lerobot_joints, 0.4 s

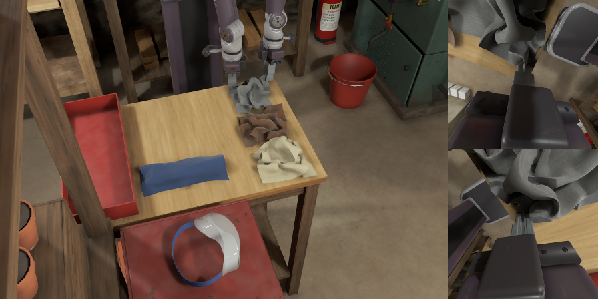R joints -35 57 31 76 0 16 -40, 388 41 815, 0 0 -100, 97 -25 0, 5. L joints 3 27 79 65 79 7 -162, 382 176 815, 14 -12 -98, -98 -17 -12, 3. Torso joints 810. Base. Camera 1631 -274 1874, -66 15 -74, 25 97 -3
{"right_j1.pos": -35.0, "right_j2.pos": 57.4, "right_j3.pos": 30.7, "right_j4.pos": 76.0, "right_j5.pos": -0.4, "right_j6.pos": 16.1, "right_j7.pos": -40.1, "right_grip.pos": 5, "left_j1.pos": 2.7, "left_j2.pos": 26.8, "left_j3.pos": 79.5, "left_j4.pos": 64.7, "left_j5.pos": 79.5, "left_j6.pos": 7.4, "left_j7.pos": -162.2, "left_grip.pos": 3, "t1.pos": 809.9, "forward.pos": 0.0, "left.pos": 0.0, "turn_left.pos": 0.0}

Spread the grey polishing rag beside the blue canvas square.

{"right_j1.pos": -34.6, "right_j2.pos": 58.0, "right_j3.pos": 30.4, "right_j4.pos": 75.3, "right_j5.pos": -0.4, "right_j6.pos": 16.7, "right_j7.pos": -40.3, "right_grip.pos": 0, "left_j1.pos": 2.8, "left_j2.pos": 27.4, "left_j3.pos": 79.1, "left_j4.pos": 64.3, "left_j5.pos": 79.4, "left_j6.pos": 7.4, "left_j7.pos": -162.1, "left_grip.pos": 0, "t1.pos": 809.3, "forward.pos": 0.1, "left.pos": -0.1, "turn_left.pos": 0.0}
